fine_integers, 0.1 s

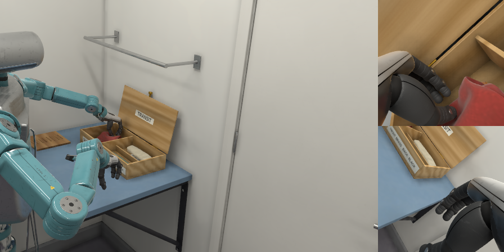R 402 -86 952, 12 13 -98, 66 73 17, 52, tips 15 13 124, 21 80 125, 4 80 125. L 538 577 846, 11 4 -99, -92 -37 -12, 16, tips 15 -31 124, 21 -62 126, 4 -63 124. Base. Camera 191 -1362 1675, 34 87 -36, 94 -33 9
40237,-8623,95250,10959,28671,2496,5201,1482,1308,12423,2122,8017,12545,371,8001,12543,53780,57667,84633,-25204,16979,-1071,1640,1497,-3141,12430,2115,-6217,12556,421,-6346,12389,0,0,0

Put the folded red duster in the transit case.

40276,-8607,95236,10960,28675,2492,5210,1489,1294,12423,2117,7996,12539,375,8008,12539,53875,57666,85134,-25207,17023,-1054,1878,1493,-3167,12432,2164,-6180,12558,416,-6711,12522,-2,1,-3
